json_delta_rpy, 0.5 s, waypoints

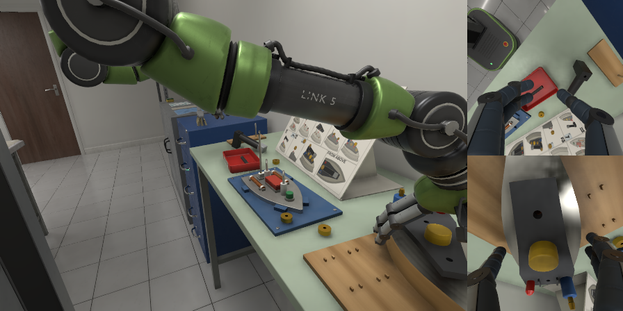R 635 -351 49, 19 24 -95, -77 64 1, 126, tips 0 -72 145, 12 71 147, -12 71 147. L 513 317 175, 0 0 -100, 78 62 0, 36, tips 0 27 145, 12 -26 146, -12 -26 147. Base. Camera 235 -558 344, 31 89 -35, 93 -35 -8

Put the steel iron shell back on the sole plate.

{"right": {"position": {"x": -0.4, "y": -0.1, "z": -9.9}, "rotation": {"roll": -0.1, "pitch": -0.1, "yaw": 0.0}, "thumb": {"thumb_x": 0.0, "thumb_y": 0.1, "thumb_z": 0.0}, "index": {"index_x": 0.0, "index_y": -0.4, "index_z": 0.0}, "middle": {"middle_x": 0.0, "middle_y": -0.1, "middle_z": 0.1}}, "left": {"position": {"x": -0.1, "y": -0.1, "z": 0.1}, "rotation": {"roll": -0.1, "pitch": 0.0, "yaw": 0.0}, "grip": 0.29, "thumb": {"thumb_x": 0.0, "thumb_y": 0.1, "thumb_z": -0.1}, "index": {"index_x": 0.0, "index_y": 1.0, "index_z": -0.3}, "middle": {"middle_x": 0.0, "middle_y": 0.2, "middle_z": 0.7}}}
